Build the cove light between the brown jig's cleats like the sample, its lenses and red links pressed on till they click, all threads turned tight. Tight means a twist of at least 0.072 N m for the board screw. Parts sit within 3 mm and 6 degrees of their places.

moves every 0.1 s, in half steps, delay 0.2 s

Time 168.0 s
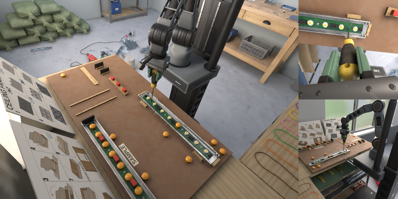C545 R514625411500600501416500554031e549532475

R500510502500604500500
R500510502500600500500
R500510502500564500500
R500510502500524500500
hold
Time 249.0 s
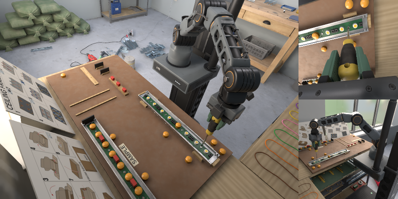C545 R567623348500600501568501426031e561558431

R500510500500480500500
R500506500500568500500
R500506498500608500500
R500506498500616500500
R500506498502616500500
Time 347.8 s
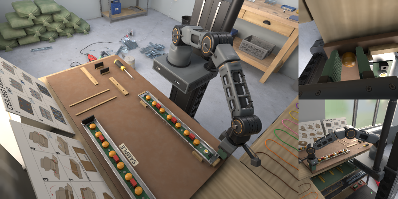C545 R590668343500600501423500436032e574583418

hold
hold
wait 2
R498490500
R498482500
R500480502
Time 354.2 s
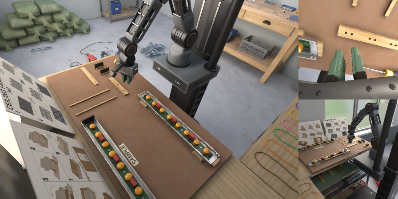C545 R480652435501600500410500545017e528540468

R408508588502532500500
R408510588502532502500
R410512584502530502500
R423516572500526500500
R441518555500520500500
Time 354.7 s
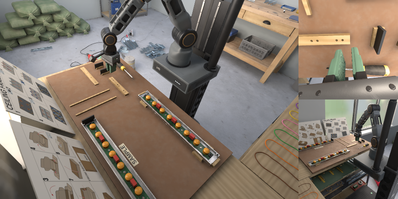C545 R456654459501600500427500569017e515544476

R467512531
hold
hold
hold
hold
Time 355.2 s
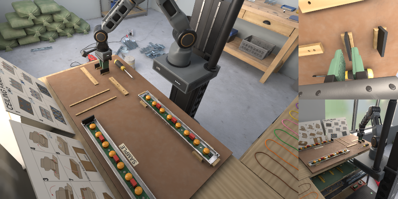C545 R446657469501600500436501576017e507549481

hold
R498500500500502500500
R498500498
hold
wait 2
R500522502
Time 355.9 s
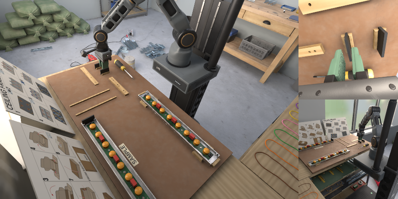C545 R445657469501600500436500577017e507550480

R500542502
R500540500
R500522500
R500508500
R500502500
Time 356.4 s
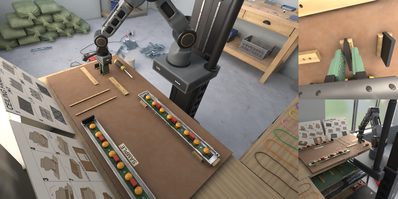C545 R445663469501600500436501577017e503553480

hold
R500500500500500500484
hold
hold
hold
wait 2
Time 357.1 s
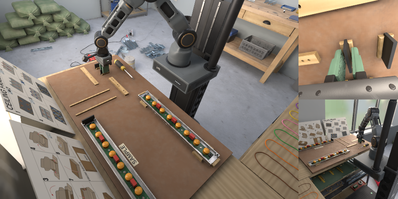C545 R445664469501600500436500577016e503553480

hold
hold
R500488500
R504474496
R520468482
R540470461
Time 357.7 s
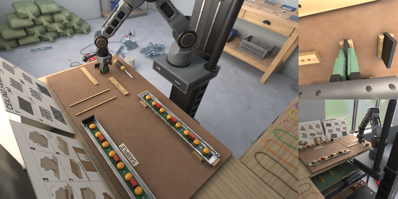C545 R445664469501600500436500577004e503553480

R562476437
R577480423
R584484415
R586488415
R588490413
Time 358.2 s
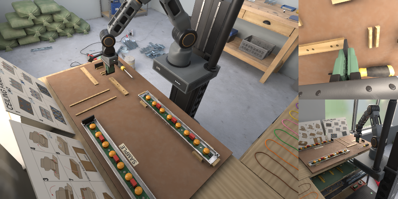C545 R458656456500600501436500577004e514545475

R588492413
R586492413
R586492413
R586492413
R586494413
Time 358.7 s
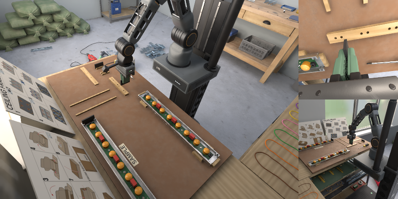C545 R481653433500600501436499577004e526541467

R586496413
R588496411
R586496413
R586496413
R586498411
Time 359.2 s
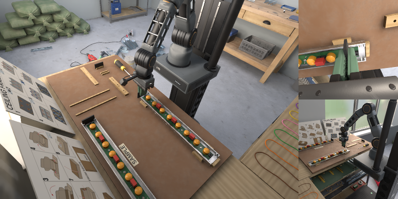C545 R504651409500600501436499577004e536540458

R588500411
R586500411
R586500411
R586500411
R586502413
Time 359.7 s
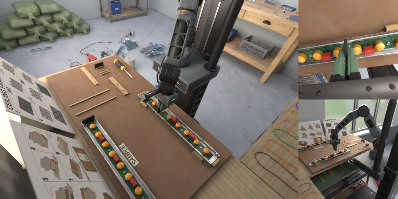C545 R527651385500600501436499577004e545545446

R586504413
R588504411
R588506411
R586508411
R584510411
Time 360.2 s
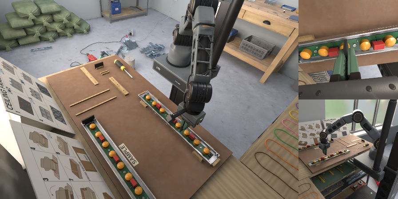C545 R551651361500600501436499577004e555556432

R584514415
R571518428
R553520446
R527514470
R509506489
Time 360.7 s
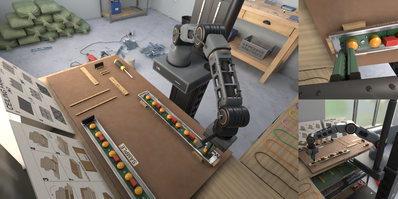C545 R573654339499600501436499577004e565579418

hold
hold
R498512500
R498522502
R500526502
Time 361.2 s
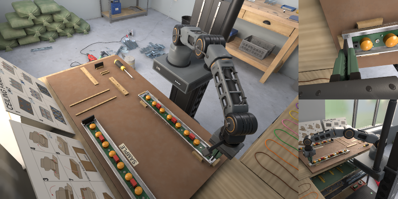C545 R576656335500600501436499577004e567586416

R500524500
R500520500
R498514500
hold
hold
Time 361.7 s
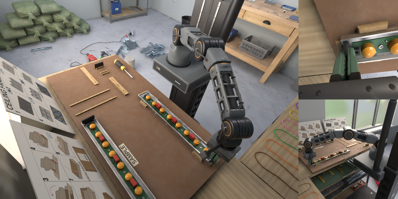C545 R576662335500600501436499577004e567588415

R500502500500500500510
R500502500500500500508
hold
hold
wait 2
R500494500
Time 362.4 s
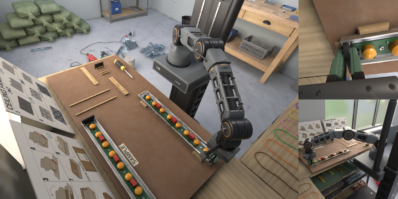C545 R576663335500600501436499577013e567589415

R500486500
R500480500
R500476502
R489476511500500500504
R469476529
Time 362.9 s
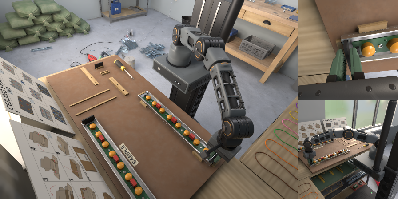C545 R576660335500600501436499577012e567588415

R445478553
R427482574
R416486585
R412488589
R412490589
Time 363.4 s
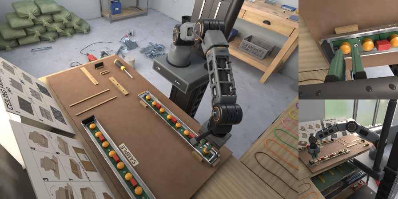C545 R566654346500600500436500577016e561570423

R414492589
R414494589
R412496589
R412496589
R412496589
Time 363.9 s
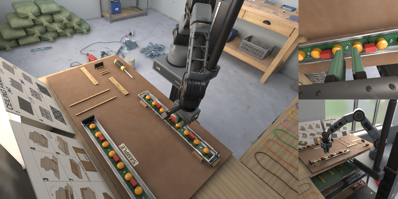C545 R542652370500600500436500577016e551551438

R412496589
R412498589
R412498589
R412498589
R412500587
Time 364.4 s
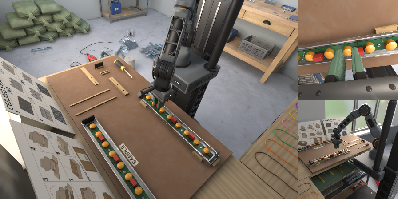C545 R519651395501600500436500577016e542542452

R410500586
R410500588
R410500588
R410502588
R410504588
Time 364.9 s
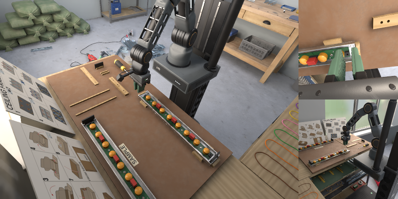C545 R498651417501600500436501577016e534539463

R410504588
R410504588
R410504588
R410506588
R408506588
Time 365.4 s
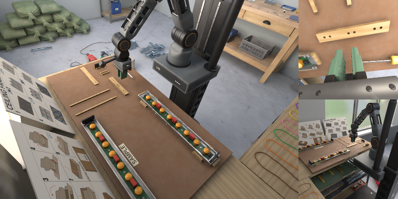C545 R472651444501600500436501577016e523540472

R408508588
R410510588
R410512588
R419516579
R432520564
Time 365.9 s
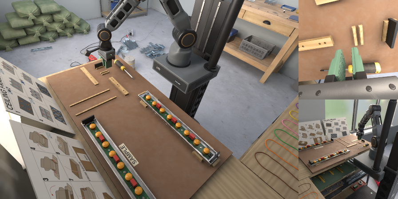C545 R449653468501600500436501577016e510547480

R456516542
R480508520
hold
hold
hold
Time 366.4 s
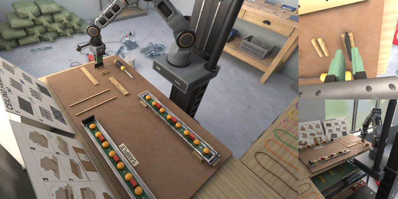C545 R435657482501600500436501577016e500555486

R498522498
R498540498
R498538500
R500522500
hold
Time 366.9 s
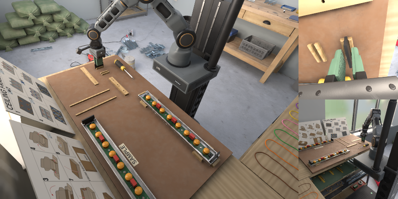C545 R434662482501600500436501577016e498557486

R500502500
R500500500500500502484
hold
hold
hold
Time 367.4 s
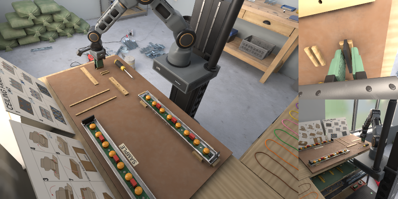C545 R434664482500600500436500577016e497558486

hold
hold
hold
hold
R500488500
R502474496
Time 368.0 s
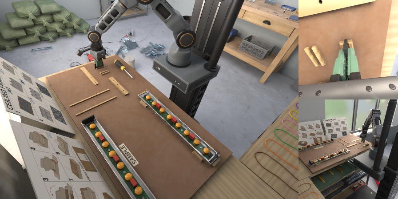C545 R434664482500600500436500577004e497558486

R520468484
R541466467
R565468448
R582474433
R591480426500500498500
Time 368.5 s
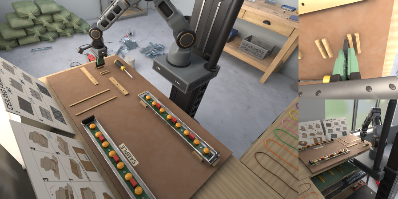C545 R439658479500600500436500577004e503553485

R591484426
R591488426
R593490424
R593494424
R593496424
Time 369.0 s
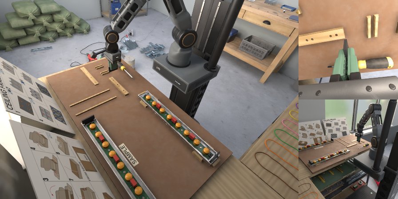C545 R462652459500600501436499577004e518542477

R591500424
R591502424
R593506424
R589512426
R576520438
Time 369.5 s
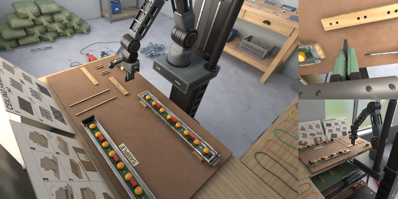C545 R487652438500600501436499577004e531537471

R554522455
R528514474
R509506491
hold
hold
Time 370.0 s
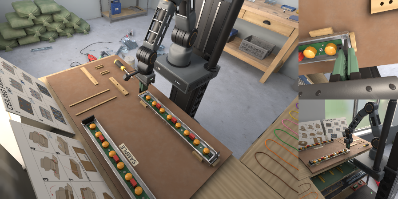C545 R504656424500600501436499577004e536538464

R500510500
R500522500
R500526500
R500524500
R500518500
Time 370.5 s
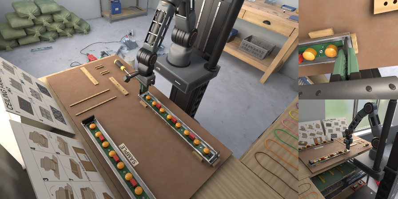C545 R504658424500600501436500577004e535539462

R500512500
R500506500
hold
hold
R500502500500500500510
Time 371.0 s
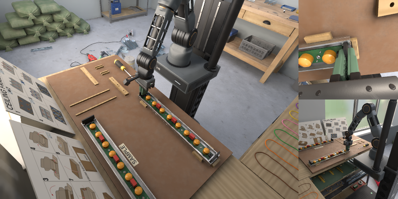C545 R504662424500600500436500577004e533541459

R500502500500500500508
hold
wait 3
R500496502
R500488500
R500480500
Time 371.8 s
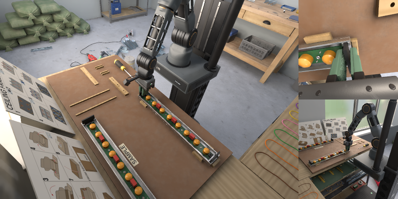C545 R504662424500600501436500577012e533541459

R500474500
R509474491500500500488
R523474472
R541478449
R559486429
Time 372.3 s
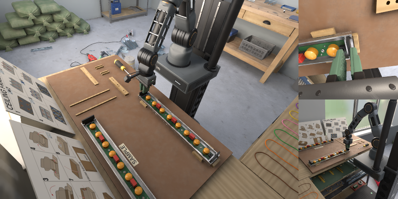C545 R506656422500600500436500577012e536539462

R570496418
R572504414
R563514423500500498500
R549522440
R531520463
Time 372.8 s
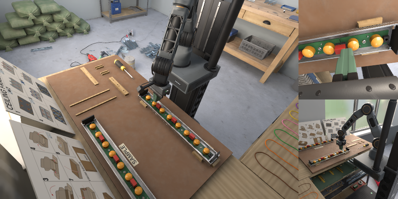C545 R522655402499600501436499577000e542540455

R514510483
hold
hold
hold
hold
R500500502
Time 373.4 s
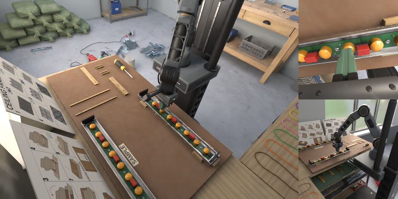C545 R528658395500600501436499577000e544544448

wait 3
R500518502
R500534502
R500536500
R500536500
R500538500
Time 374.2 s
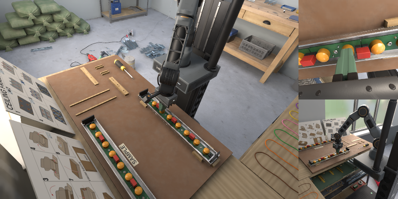C545 R528661396500600501436499577000e544545446

hold
R498502496500500500510
R498502496500500500505
R498504496
hold
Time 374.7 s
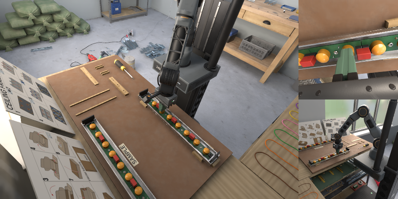C545 R528661395500600500436500577000e544545447

hold
R500502500
R500500500
R500496500
R500490502502500500500
R515488485
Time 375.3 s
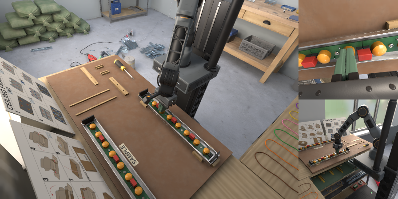C545 R527661395500600500436500577000e544545446

R547492448
R556504437
R533516463
R507524491
R498530502500500498500
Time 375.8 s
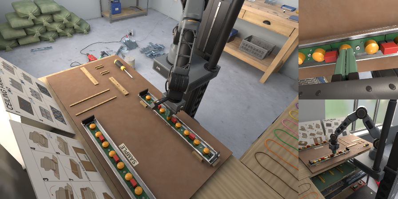C545 R535660386499600501436499577000e547548443

R498538502
hold
hold
R498526502
R498514502
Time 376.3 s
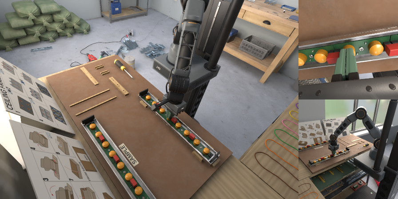C545 R536661385500600500436500577000e547549440

R498498502
R500480502500500500540
R511460511500500500540
R526448522500500500540
R541440534500500500540
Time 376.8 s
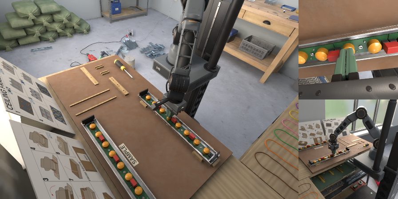C545 R536658386500600501436499577000e548548442

R548434542500500500540
R549442540500500500540
R539458532500500500537
R521478518
R505494507
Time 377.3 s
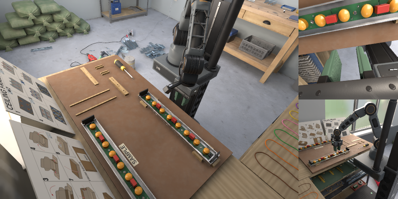C545 R547644394500600501436499577033e554538457

hold
hold
hold
hold
hold
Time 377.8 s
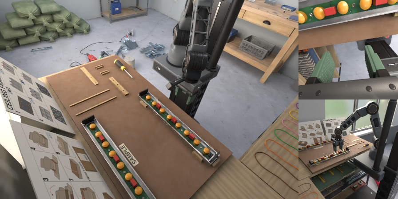C545 R549641396500600501436499577061e555536461

hold
hold
hold
hold
hold
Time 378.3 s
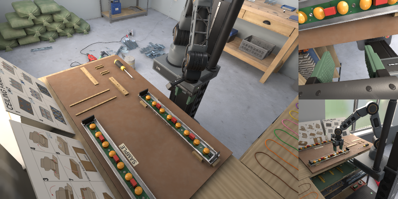C545 R549641396500600501436499577061e555536461

done
